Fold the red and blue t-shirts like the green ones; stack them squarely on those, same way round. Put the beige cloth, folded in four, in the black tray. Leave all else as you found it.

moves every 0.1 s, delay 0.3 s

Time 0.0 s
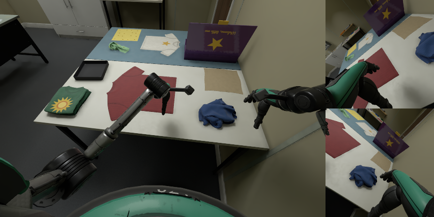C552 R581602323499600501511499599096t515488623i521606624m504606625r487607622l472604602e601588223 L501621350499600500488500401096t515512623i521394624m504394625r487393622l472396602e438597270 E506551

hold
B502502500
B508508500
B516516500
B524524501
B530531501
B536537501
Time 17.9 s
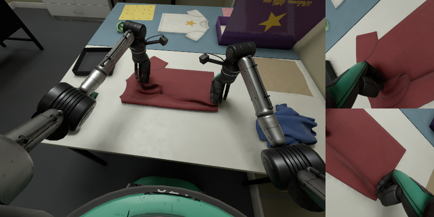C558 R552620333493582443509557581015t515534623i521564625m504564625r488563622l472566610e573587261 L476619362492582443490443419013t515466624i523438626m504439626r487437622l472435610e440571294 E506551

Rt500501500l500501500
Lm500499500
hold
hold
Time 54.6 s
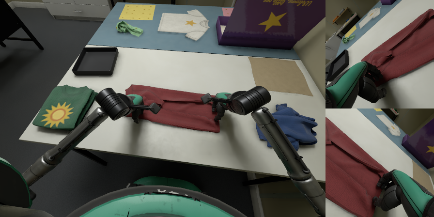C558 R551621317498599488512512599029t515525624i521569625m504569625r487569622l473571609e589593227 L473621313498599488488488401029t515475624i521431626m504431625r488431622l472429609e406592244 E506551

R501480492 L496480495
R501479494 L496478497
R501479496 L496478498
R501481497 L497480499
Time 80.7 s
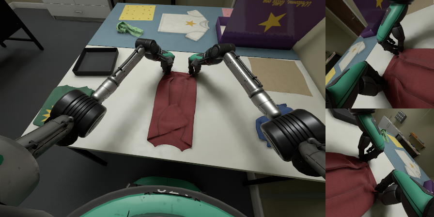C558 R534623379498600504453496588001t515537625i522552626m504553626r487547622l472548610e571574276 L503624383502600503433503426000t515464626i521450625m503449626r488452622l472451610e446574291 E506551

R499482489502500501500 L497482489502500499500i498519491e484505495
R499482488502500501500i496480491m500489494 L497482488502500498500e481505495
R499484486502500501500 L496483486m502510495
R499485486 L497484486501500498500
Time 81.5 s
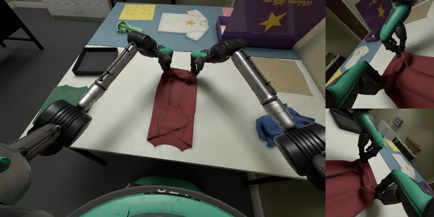C558 R534611369496600508453491588000t514537625i521551626m504553626r487547622l472548610e580579268 L501612374505600507434509426000t515460625i521450626m504450626r488452622l472451610e434579286 E506551

hold
L499500498
hold
hold
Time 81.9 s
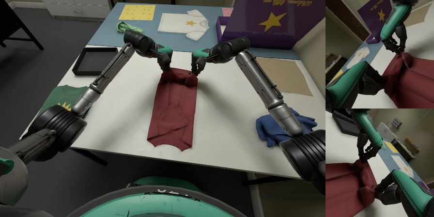C558 R533608366495599509453489588000t514537625i521551626m504553626r487547622l472548610e582580266 L501609371506599508434510426000t515460625i521450626m504450626r488452622l472451610e432581284 E506551

hold
R499496497501500500500 L500496497
R499492494501500501500 L499493494501500499500
R499490491501500501500 L498490491
R499489490501500501500 L497489490501500499500
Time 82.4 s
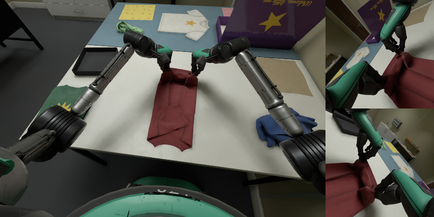C558 R533608366495599509453490588000t514537625i521551626m504553626r487547622l472548610e582580265 L500609370506599508434510426000t515460625i521450626m504450626r488452622l472451610e431581284 E506551

R498488489 L498488490501500499500
R498488488501500501500 L497489489501500499500
R498488487502500501500 L497488488501500499500
R499487487 L497486487501501499500
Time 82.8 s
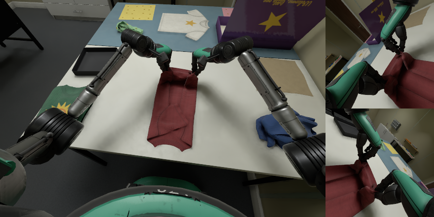C558 R533604362494599511453487587000t514537625i521551626m504553626r487547622l472548610e584581263 L500605367508599509434512426000t515460625i521450626m504450626r488452622l472451610e428582282 E506551

R498486486501500501500 L497486486501500499500
R498486485501500501500 L497486485501500499500
R498486484502500501500 L497486484501500499500
R498484483 L497485483501500498500
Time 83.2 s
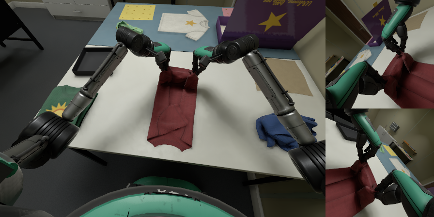C558 R532600358493599513453485587000t514537625i521551626m504553626r487547622l472548610e586581261 L499600363509599511434514426000t515460625i521450626m504450626r488452622l472451610e426583280 E506551

R497484482502500501500e510498492 L496484482502500498500
R497482481502500501500 L496482482502500498500
R497482480503500502500 L496482481502500498500
R497481480503500502500 L497481480502500498500
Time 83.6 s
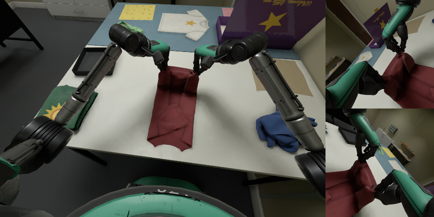C558 R531594352492598515453483587000t514537625i521551626m504553626r487547622l472548610e589582257 L498595357511599513434517427000t515460625i521450626m504450626r488452622l472451610e422584277 E506551

R498482479503500502500 L496482478502501498500
R497484478502500502500 L496484478502501498500
R497488478502500502500 L496489478503500498500
R496493478503500502500 L496494478503500498500
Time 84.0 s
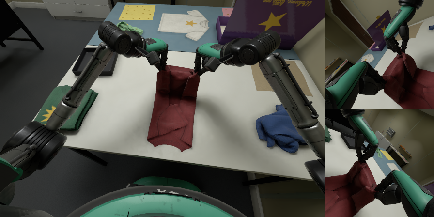C558 R530586343489597520454477586000t514537625i521551626m504553626r487547622l472548610e594582252 L496587348514598516435522427000t515460625i521450626m504450626r488452622l472451610e417585273 E506551

R497499477504500502500 L496499477503500497500
R497505477505500502500 L495504477503500496500
R497510476505500502500 L495509476504500496500
R496513476505500503500 L495513477504500496500
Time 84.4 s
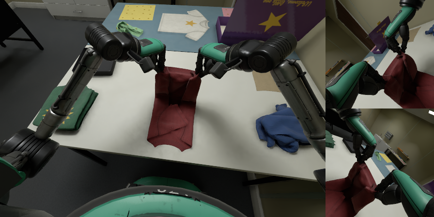C558 R529582335487596523455473585000t514537625i521551626m504553626r487547622l472548610e596582248 L495583340517597520435526428000t515460625i521450626m504450626r488452622l472451610e414586269 E506551

R496515476505499503500 L496516477504500496500
R496517476505499503500 L496518477504500496500
R497519476505500502500 L495519477504500496500
R497520477504500502500 L495519477504500497500
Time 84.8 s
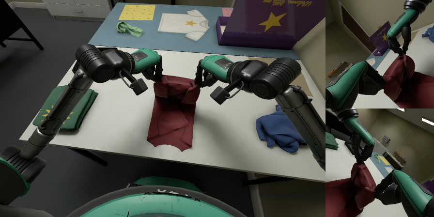C558 R527585326484594530456466583000t514537625i521551626m504553626r487547622l472548610e599585236 L493585331522594525437533430000t515460625i521450626m504450626r488452622l472451610e407589258 E506551

R496519478504500502500 L496519478504500497500
R496518479505500503500 L497519479504500496500
R497518479504500503500 L496518480504500497500
R497517480503500502500 L496517481503500498500
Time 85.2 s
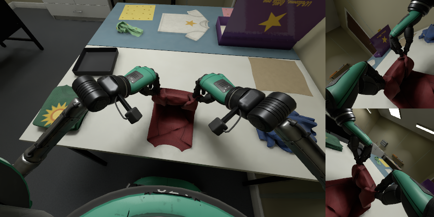C558 R526593316480591537457458580000t514537625i521551626m504553626r487547622l472548610e602585218 L491594321527591531439542432000t515460625i521450626m504450626r488452622l472451610e400589238 E506551

R497516482503500501500 L497516483502500498500
R497515483502500501500 L497515484502500498500
R498515484502500501500 L497515484502500498500
R498515485502500501500 L497515485
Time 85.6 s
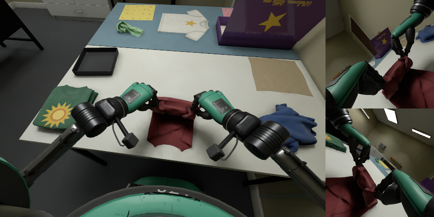C558 R524599309477588541459453578000t514537625i521551626m504553626r487547622l472548610e601584207 L490600314531588535441547434000t515460625i521450626m504450626r488452622l472451610e397587228 E506551

R498515486502500501500 L498515486501500499500
R497514487 L498514487501500499500
R498514488501500501500 L498514488502500499500
R498513488502500501500 L498513489502500499500
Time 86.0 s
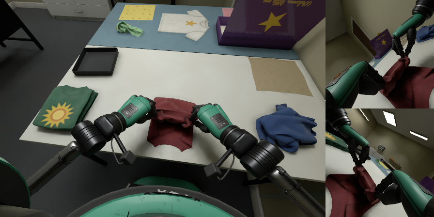C558 R523606302476586545459449576000t514537625i521551626m504553626r487547622l472548610e598582195 L489607307533587538442550436000t515460625i521450626m504450626r488452622l472451610e396583216 E506551

R498512489 L498512490501500499500
R498511490501500501500 L498511491501500499500
R499511491501500501500 L498510492
R499509492 L499510493501500499500
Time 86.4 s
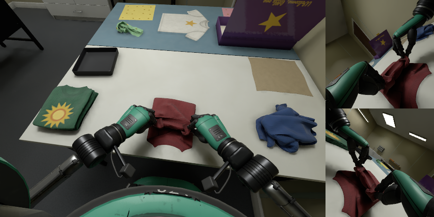C558 R522612297475585547460447575000t514537625i521551626m504554626r487547622l472548610e595580188 L488612302535585540443553437000t515460625i521449626m504450626r488452622l472451610e396581209 E506551

R499505495 L499506495
hold
hold
hold
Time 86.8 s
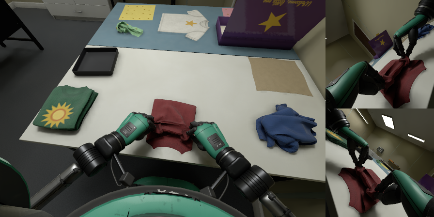C558 R522615294474584548461446574000t514537625i521551626m504554626r487547622l472548610e593579184 L487616299535584541443554438000t515460625i521449626m504450626r488452622l472451610e397580206 E506551

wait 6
L500500500
R500500502 L500500502 B499500500
R501500504 L501500504 B497500500
R501500506 L501500506 B495500500
R501500507 L501499507 B492500500
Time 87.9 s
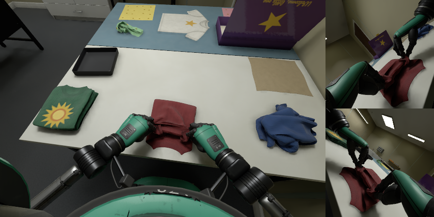C558 R522616293474584548461446574000t514537625i521551626m504554626r487547622l472548610e593580184 L487617299536584541444554438000t515460625i521449626m504450626r488452622l472451610e397579206 E506551

R501499509501500500500 L500500509 B489500500
R501499512 L501500512 B487500500
R501499513 L501499513 B486500500
R502500515 L502499515 B485500500
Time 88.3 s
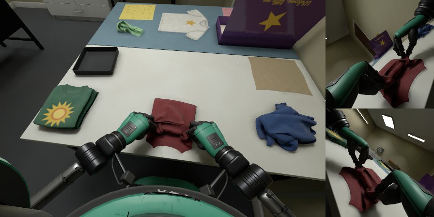C558 R522616295474584548461446574000t514537625i521551626m504554626r487547622l472548610e593581186 L488617301536584541444554438000t515460625i521449626m504450626r488452622l472451610e397581208 E506551

R502500516 L502500516 B484500500
R502500516 L502500516 B484500499
R502499515 L501499515 B483500499
R502499515 L501499515 B484500500
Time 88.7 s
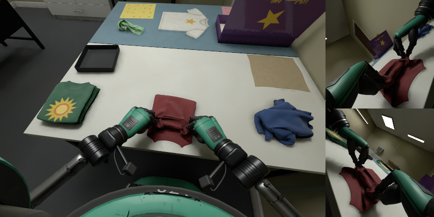C558 R523616302474584548461445574000t514537625i521551626m504554626r487547622l472548610e595584192 L488617307536584541444554438000t515460625i521449626m504450626r488452622l472451610e397584214 E506551

R502500514 L502499514 B485500500
R502500513 L501500513 B487500500
R502500512 L501500512 B488500500
R501500510 L501500509 B490500500
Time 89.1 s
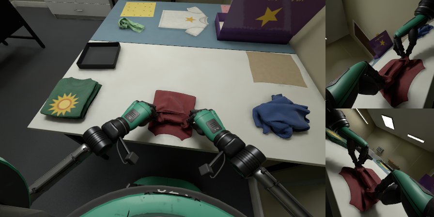C558 R523616308474584548461445574000t514537625i521551626m504554626r487547622l472548610e596586199 L489617314536584541444554438000t515460625i521449626m504450626r488452622l472451610e397586221 E506551

R500500507 L501500507 B492500500
R500500505 L501500505 B495500500
hold
hold
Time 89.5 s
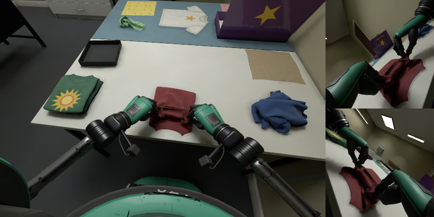C558 R524616313474584548461445574000t514537625i521551626m504554626r487547622l472548610e596587203 L489617318536584541444554438000t515460625i521449626m504450626r488452622l472451610e398587225 E506551

hold
hold
hold
R500499501497500498500 L501499501498500502500
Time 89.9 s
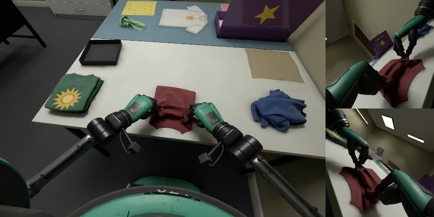C558 R524616313474584548461445574000t514537625i521551626m504554626r487547622l472548610e596587204 L489617319536584541444554438000t515460625i521449626m504450626r488452622l472451610e398587226 E506551

R499499502494500497500t504527488i498487495m501494496r500504500l499505500 L501499502495500504500t503475488i498513494m500505496r499496500l499495500
R499499504491500495500t502506496i500504499m500507498r499515501l497514501 L502499503492500507500t501496496i500496499m500490499r499483502l498488501
R499499504489500494500t501486499i500516500m500517500r499526502l500524500 L502499503491500508500t500517500i500481500m500481500r499475502l499475501
R499498504488500493500t501481500i501517500m500514500r500517500l501519500 L503498503490500508500t501521500i501481500m501484500r500483499l501481500
